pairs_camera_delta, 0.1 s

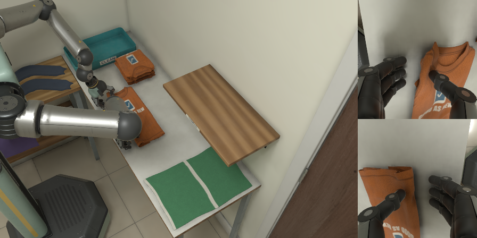R -220 95 1636, 27 45 85, -81 59 -6, 40, tips 0 -30 145, 23 28 147, 0 28 147, -23 28 147. L -366 -100 1791, 26 46 85, 80 -59 7, 40, tips 0 29 145, 23 -27 147, 0 -28 147, -23 -28 147. Base. Camera 2130, 1 -62 -78

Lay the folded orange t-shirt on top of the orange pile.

R: position x=-4 y=+2 z=-2 rotation rx=-1.0 ry=-1.4 rz=+1.2 grip=+1 thumb thumb_x=+0 thumb_y=+0 thumb_z=+1 index index_x=+0 index_y=+0 index_z=+0 middle middle_x=+0 middle_y=+1 middle_z=+0 ring ring_x=+0 ring_y=+0 ring_z=+0 | L: position x=-5 y=+2 z=-2 rotation rx=-1.0 ry=-1.6 rz=+1.3 grip=+1 thumb thumb_x=+0 thumb_y=+1 thumb_z=+0 index index_x=+0 index_y=+0 index_z=+0 middle middle_x=+0 middle_y=-1 middle_z=+0 ring ring_x=+0 ring_y=+0 ring_z=+0 | base forward=+0 left=+0 turn_left=+0.0
